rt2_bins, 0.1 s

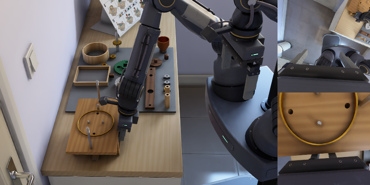R 504 -113 34, 19 -6 -98, -30 -96 0, 24. L 268 220 493, 0 0 -100, 0 -100 0, 110. Base. Camera 653 864 1070, -17 -74 -65, -97 25 -4

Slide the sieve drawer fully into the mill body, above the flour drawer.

0 127 128 130 128 128 128 185 128 128 128 128 128 128 0 128 128 128
